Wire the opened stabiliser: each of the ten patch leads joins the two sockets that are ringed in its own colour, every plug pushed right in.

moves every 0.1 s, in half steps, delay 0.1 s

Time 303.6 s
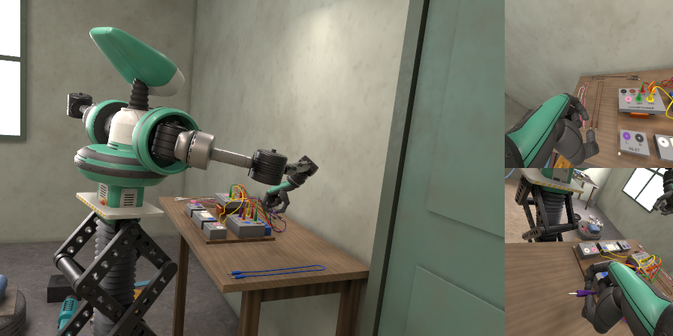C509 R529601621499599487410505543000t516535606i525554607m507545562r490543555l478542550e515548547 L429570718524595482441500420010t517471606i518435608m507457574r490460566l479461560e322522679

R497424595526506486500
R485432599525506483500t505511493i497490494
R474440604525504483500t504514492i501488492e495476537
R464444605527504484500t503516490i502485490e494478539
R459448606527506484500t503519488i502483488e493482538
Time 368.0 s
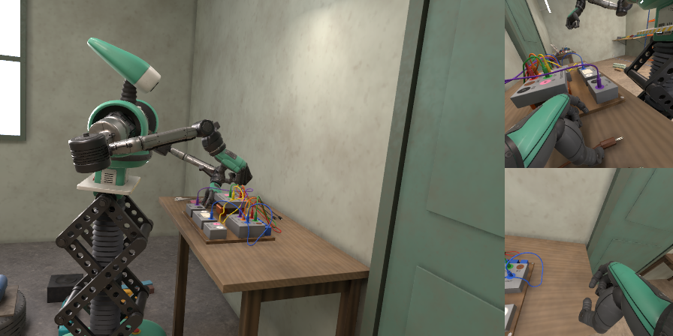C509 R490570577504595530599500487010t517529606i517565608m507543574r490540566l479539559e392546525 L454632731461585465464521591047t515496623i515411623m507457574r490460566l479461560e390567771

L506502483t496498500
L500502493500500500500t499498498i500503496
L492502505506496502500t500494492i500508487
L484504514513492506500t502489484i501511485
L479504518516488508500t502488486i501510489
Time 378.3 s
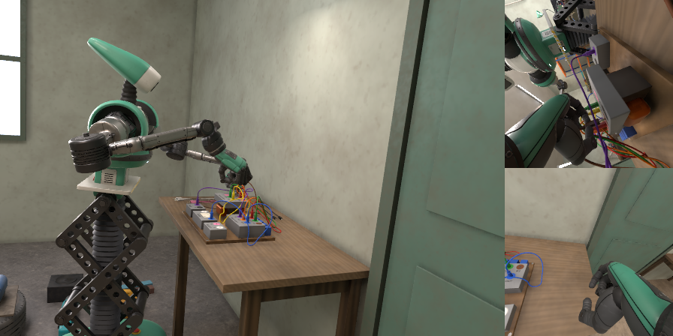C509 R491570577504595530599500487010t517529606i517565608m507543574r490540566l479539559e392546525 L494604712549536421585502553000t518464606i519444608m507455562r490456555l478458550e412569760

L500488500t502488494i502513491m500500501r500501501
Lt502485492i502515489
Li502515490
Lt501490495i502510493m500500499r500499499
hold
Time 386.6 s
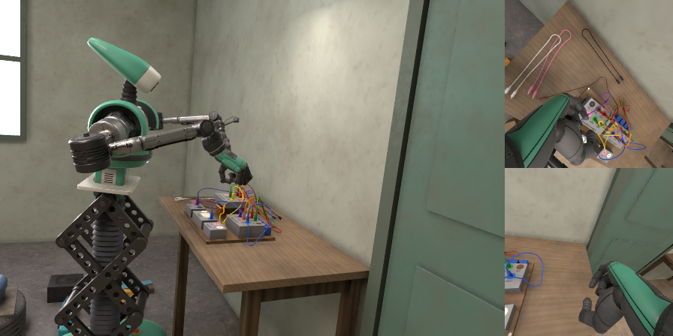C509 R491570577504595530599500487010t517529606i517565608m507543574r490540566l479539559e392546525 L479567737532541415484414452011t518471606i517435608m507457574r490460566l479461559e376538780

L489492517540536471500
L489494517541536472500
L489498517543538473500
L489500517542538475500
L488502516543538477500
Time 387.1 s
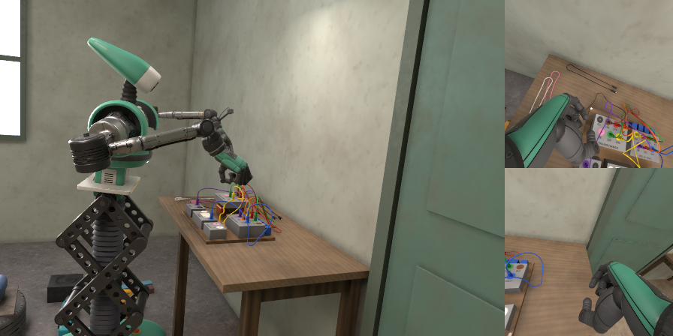C509 R491570577504595530599500487010t517529606i517565608m507543574r490540566l479539559e392546525 L476566742518565426446444437011t518471606i517435608m507457574r490460566l479461559e370531780

L488504516544538478500
L488506516544538478500
L489508514543540480500
L487508513541538483500
L490508512539532487500e482486495
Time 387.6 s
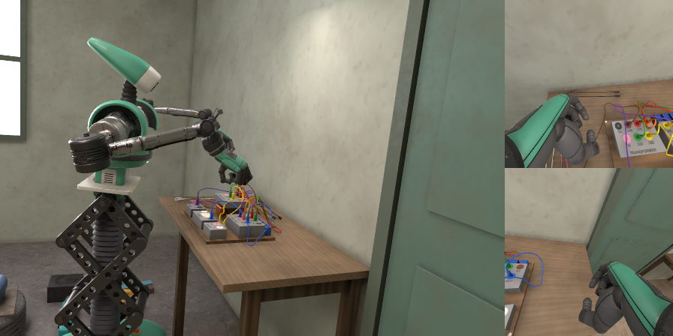C509 R491570577504595530599500487010t517529606i517565608m507543574r490540566l479539559e392546525 L472569747511587452417481447011t518471606i517435608m507457574r490460566l479461559e363523779

L492506509531526489500e486490496
L494504506521518492500
L495502504512510496500
hold
L500500500
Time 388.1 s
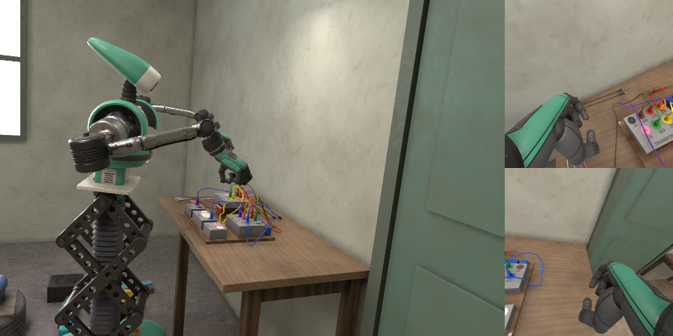C509 R491570577504595530599500487010t517529606i517565608m507543574r490540566l479539559e392546525 L470570750510596472407500464011t518471606i517435608m507457574r490460566l479461559e360520777

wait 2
B500499502
B499497507
B498494516
B498491526
B497488535
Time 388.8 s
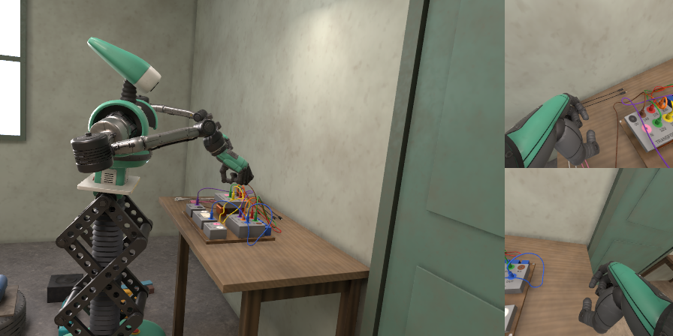C509 R492570578503595530599500489010t517529606i517565608m507543574r490540566l479539559e394546524 L468571751511596473408500462011t518471606i517435608m507457574r490460566l479461559e357520776

B496485543
B495481552
B495479559
B495476566
B495475571
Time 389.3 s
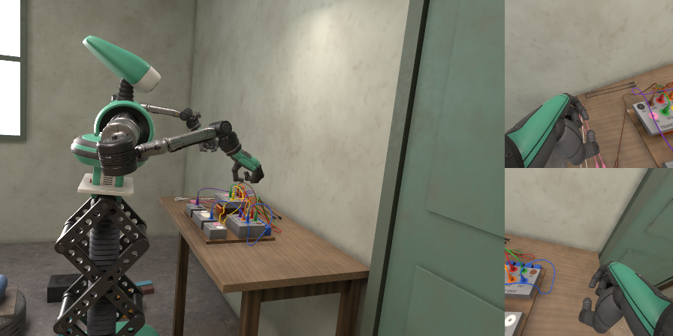C509 R501570590498595530600500506010t517529606i517565608m507543574r490540566l479539559e414546520 L450570757515596475415500447011t518471606i517435608m507457574r490460566l479461559e336520763

B495472576
B494471580
B494470583
B494470585
B494469586
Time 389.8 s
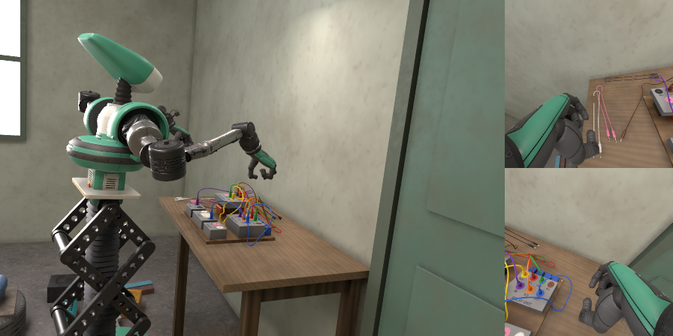C509 R513570613490595528594500533010t517529606i517565608m507543574r490540566l479539559e449546522 L418570759522596480433500426011t518471606i517435608m507457574r490460566l479461559e307520734

B494469586
B494470584
B494471581
B494472578
B494474574
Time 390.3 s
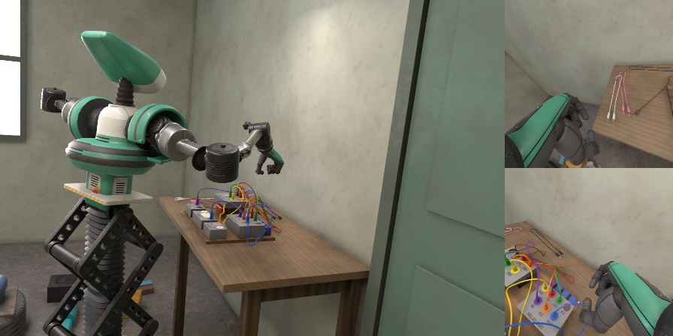C509 R518570640482595524580500560010t517529606i517565608m507543574r490540566l479539559e484546535 L383570751527596487458500409011t518471606i517435608m507457574r490460566l479461559e285520694

B495476568
B495478562
B495480555
B496483547
B497486538
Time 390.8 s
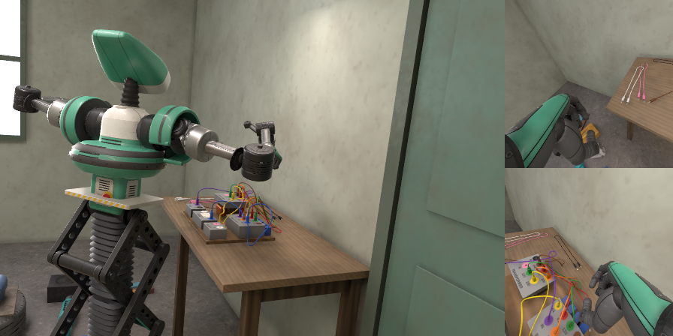C509 R516570663477595519563500577010t517529606i517565608m507543574r490540566l479539559e508546552 L359570738529596494481500402011t518471606i517435608m507457574r490460566l479461559e277520658

B498490530
B498493521
B499496511
hold
hold
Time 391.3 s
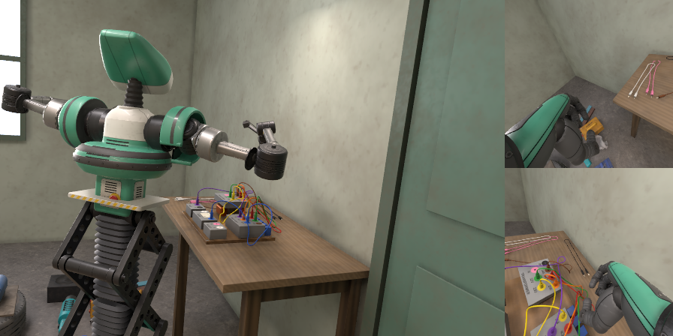C509 R514570672475595516556500583010t517529606i517565608m507543574r490540566l479539559e517546560 L350570731529596497491500400011t518471606i517435608m507457574r490460566l479461559e276520644

hold
hold
hold
hold
R497500501501500503500
R492500505504504509500
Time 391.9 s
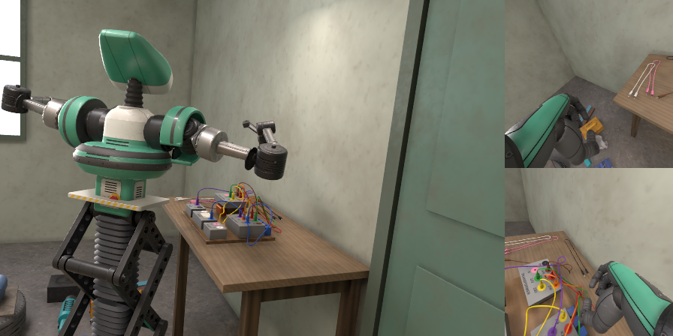C509 R514570672475595517556500583010t517529606i517565608m507543574r490540566l479539559e517546560 L350570731529596497491500400011t518471606i517435608m507457574r490460566l479461559e276520644

R486500508506506520500
R476500511510510532500
R468498517515514543500e493526496
R460494522517516556500e492534497
R454486528518520568500e491536499
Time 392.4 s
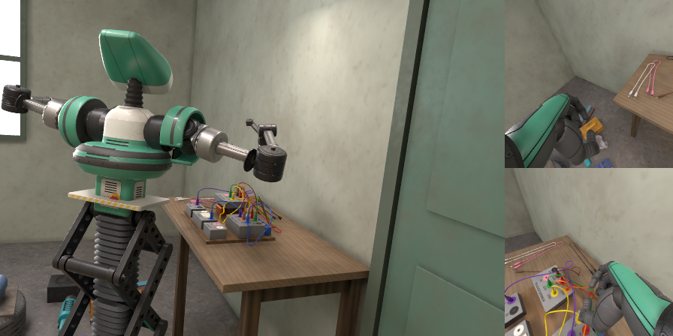C509 R508570674457587525560507579010t517529606i517565608m507543574r490540566l479539559e516548560 L350570731529596497491500400011t518471606i517435608m507457574r490460566l479461559e276520644

R451476533519522578500e490538501
R448466538519524590500e489546507
R450454542517524603500e487554513
R454442547514524616500e485558519
R462434549512522626500e484562525
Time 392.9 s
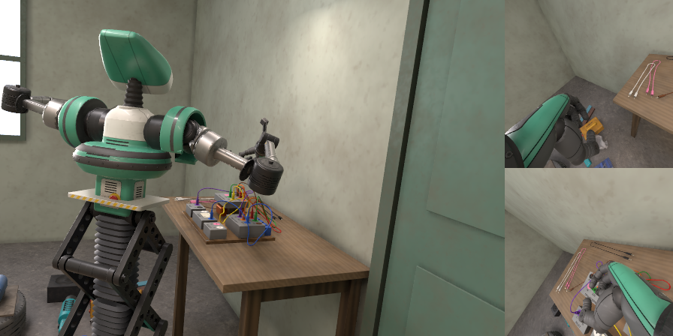C509 R494561684418531548557542571010t517529606i517565608m507543574r490540566l479539559e513559561 L350570731529596497491500400011t518471606i517435608m507457574r490460566l479461559e276520644

R470430552509516636500
R479430555501510645500
R486436560493502649500
R486448567485492654500e481556568
R481464575479482657500e479548579
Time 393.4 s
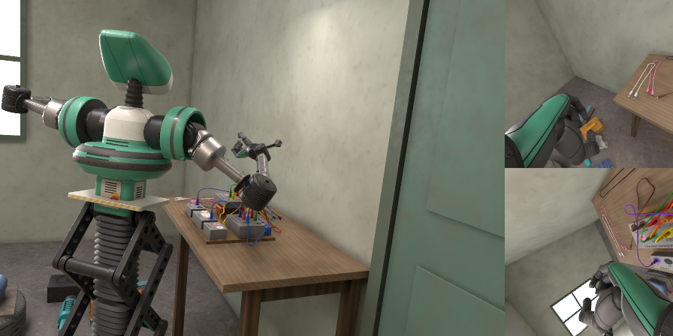C509 R487540698448437558487573567010t517529606i517565608m507543574r490540566l479539559e509575572 L350570731529596497491500400011t518471606i517435608m507457574r490460566l479461559e276520644

R465482585469472658500e479540589
R447500594460464657500e480532596
R428518603449460655500
R415534607441458650500
R410550601432462641500
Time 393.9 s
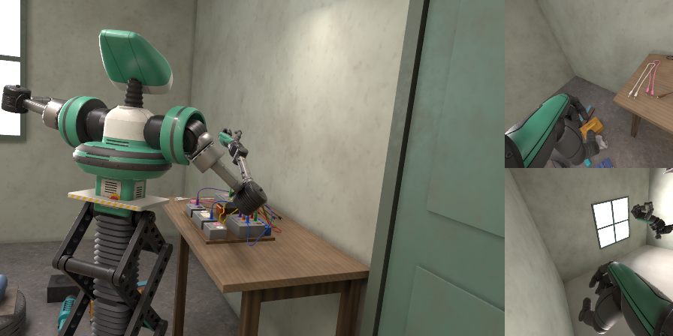C509 R480536722529447580407504536010t517529606i517565608m507543574r490540566l479539559e504584595 L350570731529596497491500400011t518471606i517435608m507457574r490460566l479461559e276520644

R411562588425470630500e491474593
R416568572422480616500e496464585
R423572555419490605500e496458578
R430572539420498593500e496454571
R436564523422506583500e495452563
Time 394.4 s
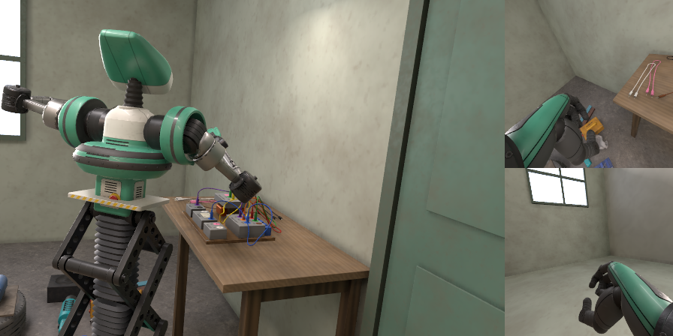C509 R457556744517541590441432542010t517529606i517565608m507543574r490540566l479539559e500579619 L350570731529596497491500400011t518471606i517435608m507457574r490460566l479461559e276520644

R442558509425514573500e494452558
R450552497430520562500e494452551
R457544489435522551500e493452545
R463536484440524542500e493454541
R472528480445526534500e492458535
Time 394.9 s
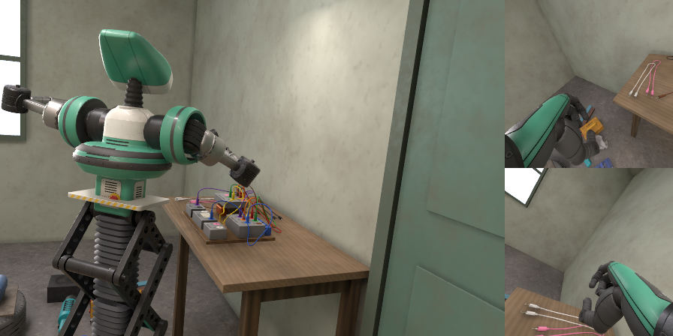C509 R441573744483587545489453587010t517529606i517565608m507543574r490540566l479539559e498567633 L350570731529596497491500400011t518471606i517435608m507457574r490460566l479461559e276520644

R478522479453524525500e493462529
R484514480460522518500e492466523
R488512481468520513500e493472519
R492506486475516510500e496476514
R498506489484512506500e495486511
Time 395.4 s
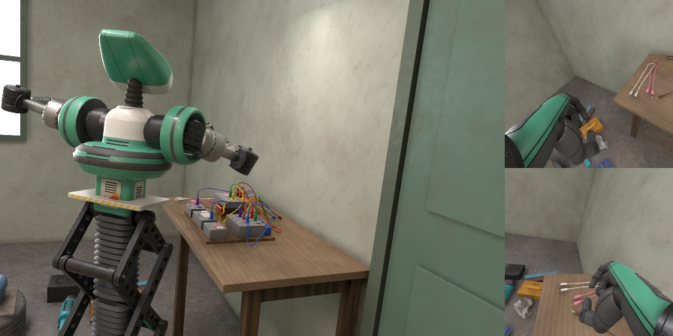C509 R434579738468594513515491598010t517529606i517565608m507543574r490540566l479539559e496558640 L350570731529596497491500400011t518471606i517435608m507457574r490460566l479461559e276520644

R499502494491506504500e498492506
hold
hold
R498498499500500500500
hold
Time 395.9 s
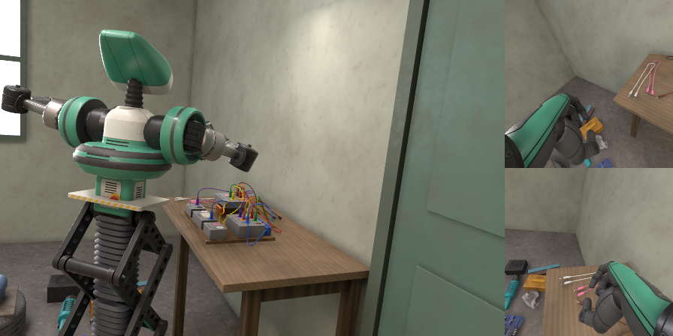C509 R434580736466594507521500598010t517529606i517565608m507543574r490540566l479539559e495555642 L350570731529596497491500400011t518471606i517435608m507457574r490460566l479461559e276520644

R500502500
R503514502
R507532507
R514562516
R519590522
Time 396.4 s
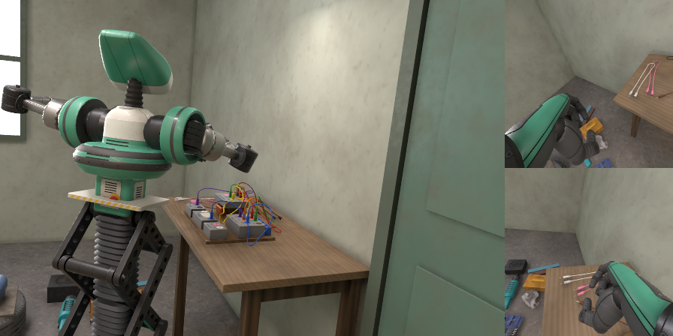C509 R434583737466594507521500598010t517529606i517565608m507543574r490540566l479539559e495557641 L350570731529596497491500400011t518471606i517435608m507457574r490460566l479461559e276520644

R523614527
R527626529e482538495
R528630530e475536498
R527628529e467536503
R521616523e464534505
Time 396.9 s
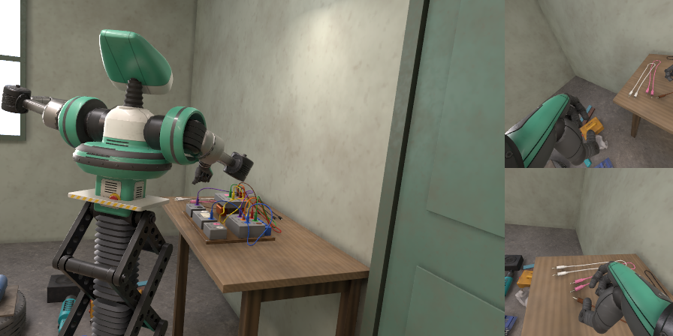C509 R440611744466594507521501598010t517529606i517565608m507543574r490540566l479539559e491566640 L350570731529596497491500400011t518471606i517435608m507457574r490460566l479461559e276520644

R515600517e465528506
R510568511
R506540506501502498500
R502516501
R500504500
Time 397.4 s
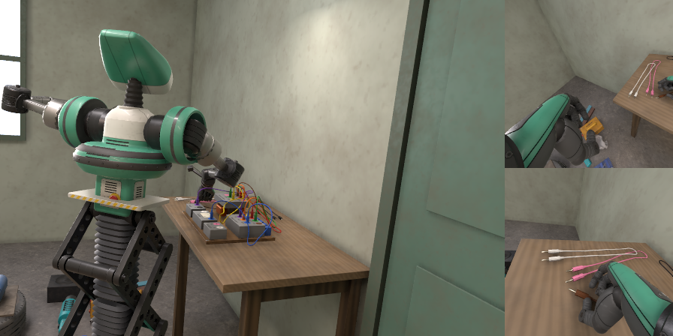C509 R444633748466594507521500598010t517529606i517565608m507543574r490540566l479539559e483572642 L350570731529596497491500400011t518471606i517435608m507457574r490460566l479461559e276520644

hold
hold
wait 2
R497508501
R495516504
R496520502
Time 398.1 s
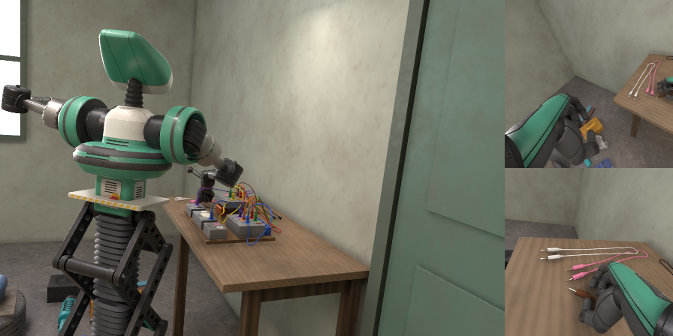C509 R444635749466594507521500598010t517529606i517565608m507543574r490540566l479539559e482573642 L350570731529596497491500400011t518471606i517435608m507457574r490460566l479461559e276520644

R500518500
R500514500
R500508500
R500506500500498500500
hold
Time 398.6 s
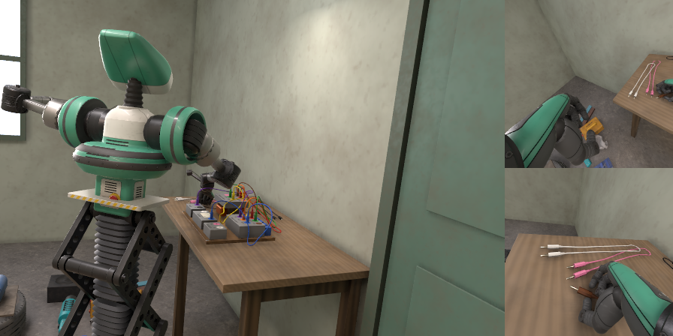C509 R443638749466594508521500598010t517529606i518565607m507543574r490540566l479539559e480574643 L350570730529596497491500400011t518471606i517435608m507457574r490460566l479461559e276520644

R500506500500500500500
Rt500502501i500498501
R501506498t500504501i500496501
Ri500495500
Rt500504500i501495500
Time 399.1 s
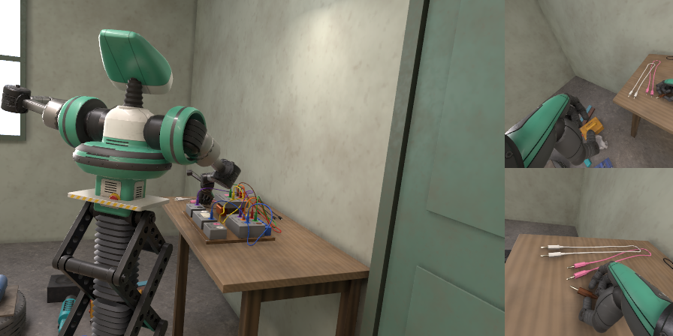C509 R443638749466594508521500598007t518531606i518562608m507543574r490540566l479539559e480574643 L350570731529596497491500400011t518471606i517435608m507457574r490460566l479461559e276520644

Ri501495500
Ri501495500
Rt499499500i500495500
Rt500507496i501493496m500500499r500500499l500500499
Rt502517491i503485490m500500497r500500497l500500498
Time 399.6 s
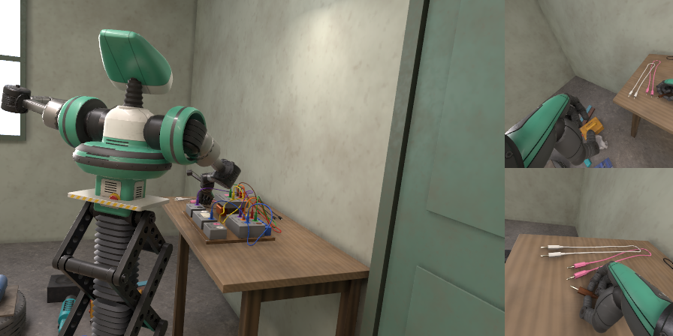C509 R443638749466594508521499598002t518533606i519556608m507543574r490540566l479539559e480574642 L350570731529596497491500400011t518471606i517435608m507457574r490460566l479461559e276520644

Rt503524485i505480484l500500497
Rt503522486i505481486m500500497r500500497
Rt503523486i505479486m500500497r500500497l501501498
Rt503523486m500500497r500500497l501501498
Rm500500497r500500497l500501498
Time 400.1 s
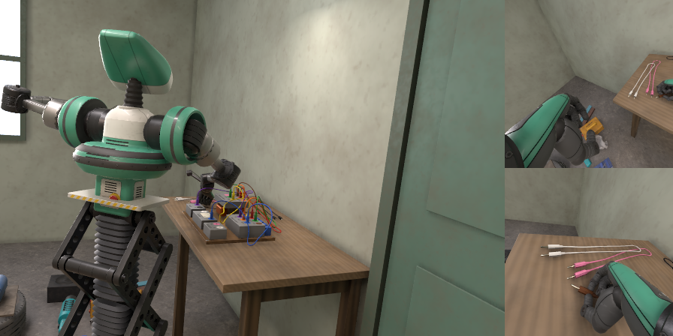C509 R443638749466594508521500598000t518536605i519555606m507544569r490540561l479540556e480574642 L350570731529596497491500400011t518471606i517435608m507457574r490460566l479461559e276520644

hold
R503502499t503523485i505479485m500500497r500501497l500500498
R503492499
R508478498503502499500m500500497l500501498
R522456499509508496500t503521486i504480486r499501498
R538440496515512491500t503517489i504483489m500501497l500501498
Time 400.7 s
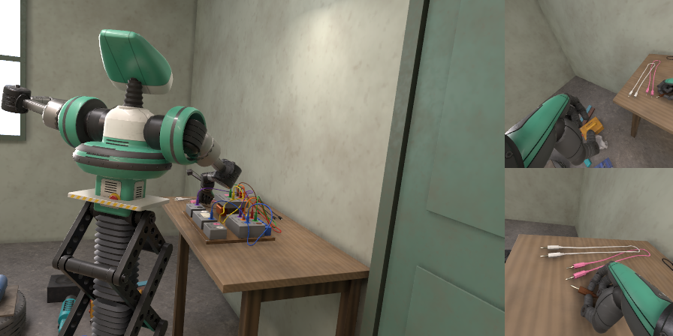C509 R444636749466594508521499598000t518536605i519555607m507544565r491541557l479541552e481573642 L350570731529596497491500400011t518471606i517435608m507457574r490460566l479461559e276520644

R560430495523518486500t502513493i503487493r499501498
R576426496528522482500t502511494i502489494r500501499
R587422498532524480500t502514492i503487492m500501499r500502499e550496458
R591418498533520478500t502517490i504484489m500501500e547492459
R594418498529512476500t502519488i504482487r500501500e545486460
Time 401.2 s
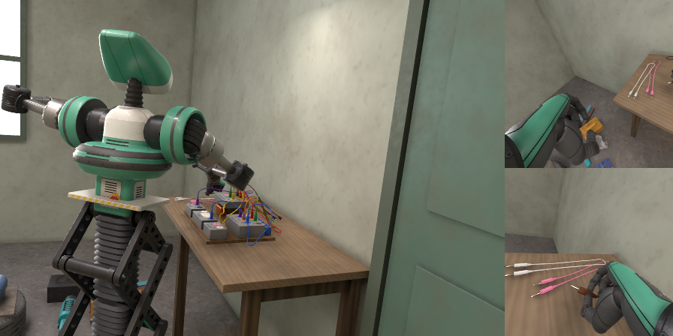C509 R460618749482593533536475590000t518535606i519556608m507545562r490542555l478542550e494573633 L350570731529596497491500400011t518471606i517435608m507457574r490460566l479461559e276520644

R596418497528504475500t503521486i505480485e541482462
R598420495526498474500t503523485i505479484e543476461
R596426490524496473500e544474457
R600432480521492471500t503520488i504482488
R602438470519488470500t502516491i503485491m500500499r499501499l500501499
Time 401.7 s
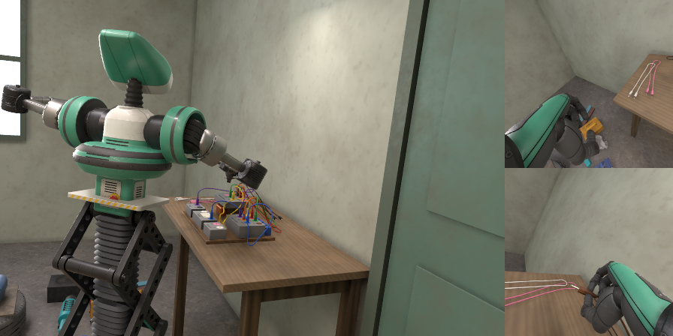C509 R486597749503583556530446579000t518536605i519555607m507546562r490543555l478542550e506567622 L350570731529596497491500400011t518471606i517435608m507457574r490460566l479461559e276520644

R603446456519484470500t501512494i502489494
R604452448519482470500t502514492i503487491
R605456443518480469500t503517490i503484489m500500501r500500501l500500501
R602460439517478466500t503519488i502482487
R593468428518476464500t504521486i505481486r500499501
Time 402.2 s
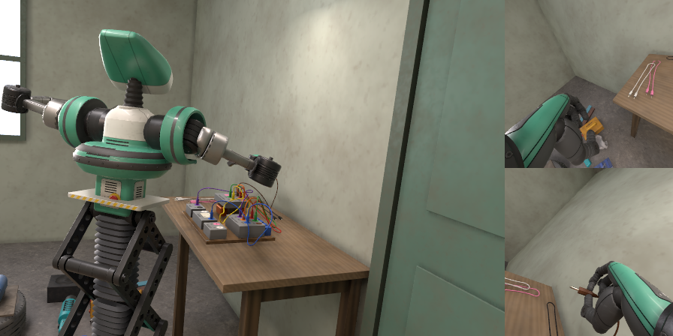C509 R514583739516569570502428570000t517535606i519555607m507546561r489544555l478543550e516561604 L350570731529596497491500400011t518471606i517435608m507457574r490460566l479461559e276520644

R581478417516474463500t504523484i505479484l501499500
R571488403515472462500
R563494393516470460500t503523485
R557500387516468460500
R558502383515464457500e487512447
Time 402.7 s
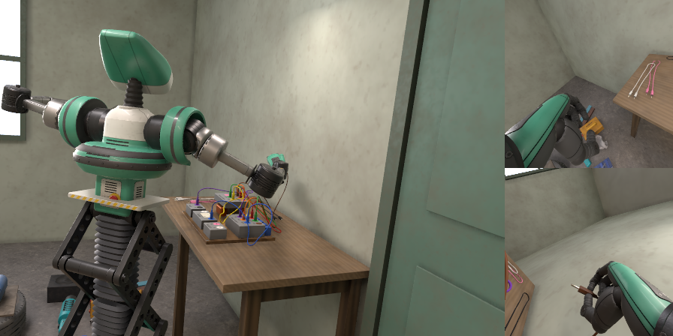C509 R534576717518552584461426554000t518536605i519555607m507546562r490543556l478542551e516567583 L350570731529596497491500400011t518471606i517435608m507457574r490460566l479461559e276520644

R556502382513462456500
R554504381512460455500
R545512384511458453500
R535524389509456452500
R515546398508454453500
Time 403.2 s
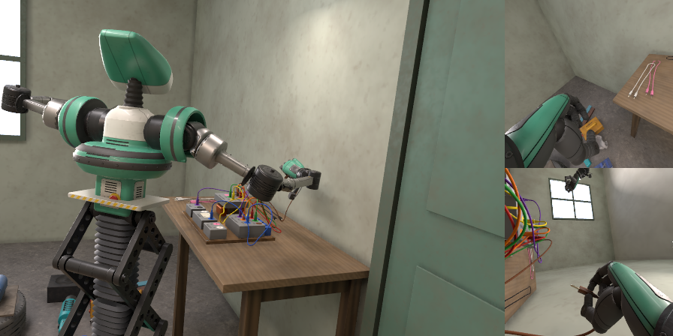C509 R548577687506536593420446526000t518536605i519555607m507546562r490543556l478542550e515565573 L350570731529596497491500400011t518471606i517435608m507457574r490460566l479461559e276520644

R496562405506452454500
R481578414503452454500
R471584422501454458500
R471578437500460467500
R475568449499470476500
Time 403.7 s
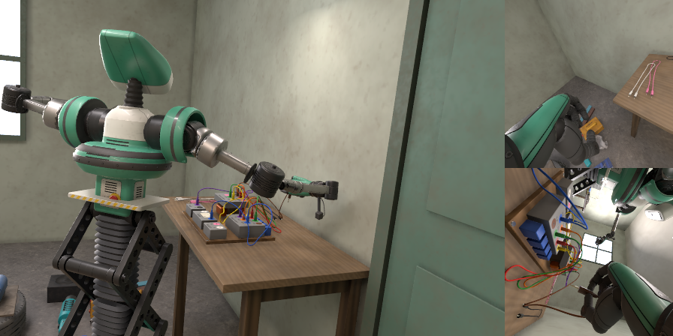C509 R546593662481534592402484486000t518536605i519555607m507546562r490543556l478542550e516563574 L350570731529596497491500400011t518471606i517435608m507457574r490460566l479461559e276520644

R468550465500482486500
R452538475500490493500t504522486i505480485
R439522480t503519488i504482487
R429514481t502515491i503485490m500500499r500501499l500501499e484492440
R428510483t502511494i502489493
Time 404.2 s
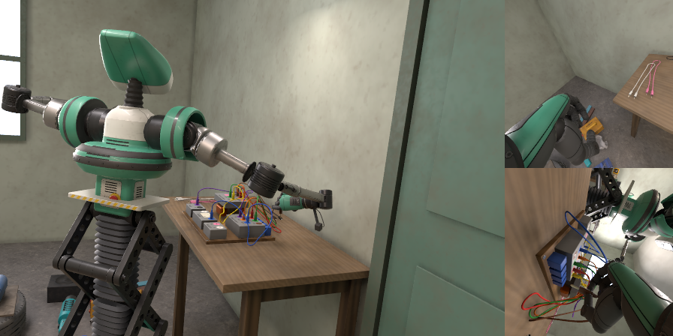C509 R536606653472537589404497471000t518536605i519555607m507546562r490543556l478542550e515561567 L350570731529596497491500400011t518471606i517435608m507457574r490460566l479461559e276520644

R432510483t501513494i502487493
R443506485t502515492i502485491l501500501
R454504487m500500501
R468504491t502512494i501488493
R478504493
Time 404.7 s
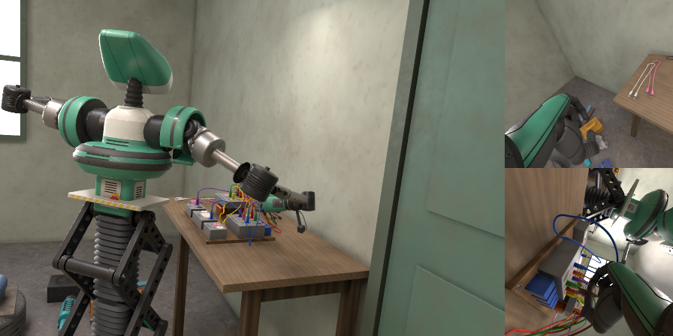C509 R520607649472537589404497471000t517535606i519555608m507546562r490544555l478542550e508562554 L350570731529596497491500400011t518471606i517435608m507457574r490460566l479461559e276520644

R488502497
hold
hold
hold
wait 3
R501504498502488504500
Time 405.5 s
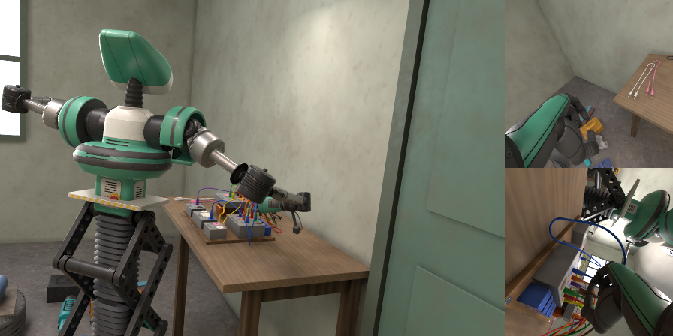C509 R517608648472537589404496471000t517535606i519555608m507546562r490544555l478542550e507563552 L350570731529596497491500400011t518471606i517435608m507457574r490460566l479461559e276520644

R499508497503480507500
R501512498502484504500
R500516500
R500514500
R498512499
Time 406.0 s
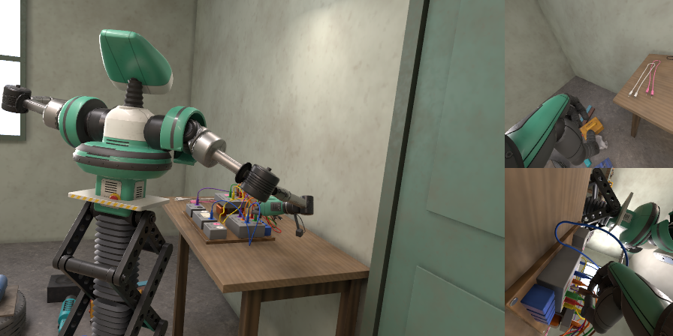C509 R516611648462534586408494461000t517535606i519555608m507546562r490544555l478542550e510563557 L350570731529596497491500400011t518471606i517435608m507457574r490460566l479461559e276520644

hold
R500506500
Rt503515492i503486491r500499501l500499500
Rt504517491i504484490
Rt504519489i504482488
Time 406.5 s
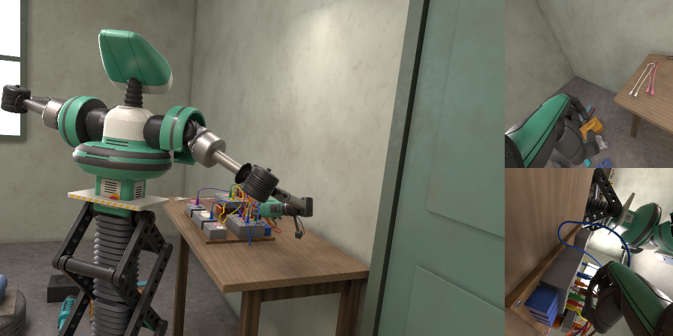C509 R516612648462534586408495461000t516535606i519555608m507546562r490543556l478542551e510563558 L349570731529596497491500400011t518471606i517435608m507457574r490460566l479461559e276520644

Rt504521487i504480486
Rt505523485i505478484
Rt505524484i505477483
hold
R501498498
R501492498
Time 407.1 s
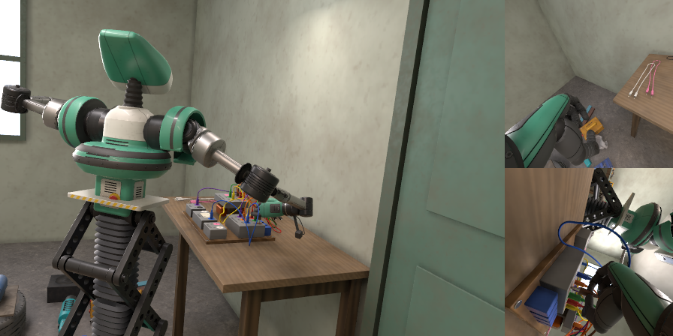C509 R516612648462534586408494461000t516536605i519555608m507546562r490543556l478542551e510563558 L349570731529596497491500400011t518471606i517435608m507457574r490460566l479461559e276520644

hold
Rt504521487i504480486r500501499
R500498500t504517490i504483489m500500498r500501498l500501499
Rt503513493i502487492
Rt503512494i503488493m500500499
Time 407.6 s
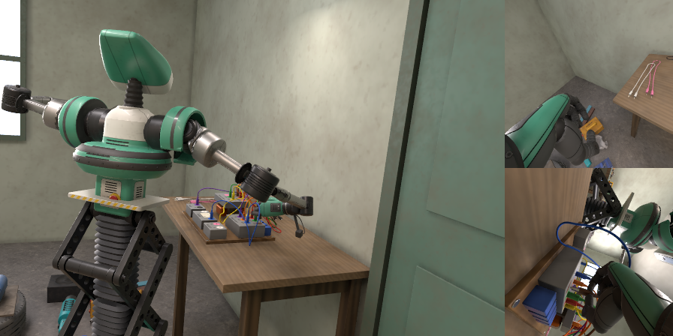C509 R516611647462535586408494462000t516536606i519555608m507546562r490543555l478542550e510563557 L350570731529596497491500400011t518471606i517435608m507457574r490460566l479461559e276520644

Rm500500501r500500501l501500501
hold
hold
hold
R498500503
R495502504
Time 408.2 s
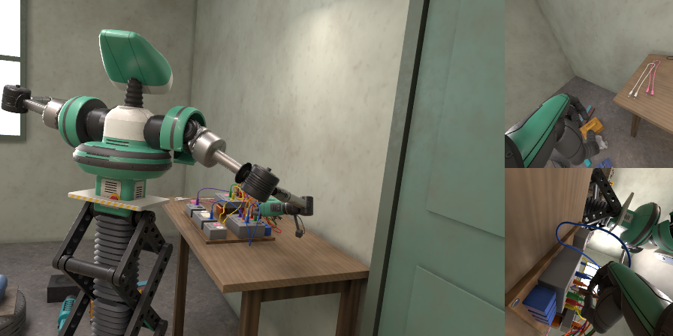C509 R516611647462535586408494462000t517535606i519555608m507546562r490544556l478542551e510563557 L350570731529596497491500400011t518471606i517435608m507457574r490460566l479461559e276520644

R496504502
R497506501
R500506500
R501506498
hold
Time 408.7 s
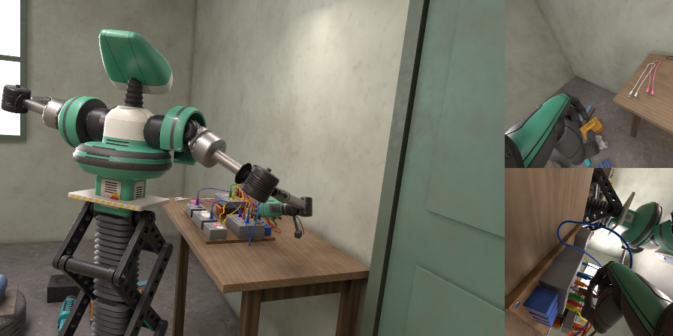C509 R516612648462535586408494462000t517535606i519555608m507546562r490544556l478542551e510563558 L350570731529596497491500400011t518471606i517435608m507457574r490460566l479461559e276520644

hold
hold
R503506499
R506514499
R506520499
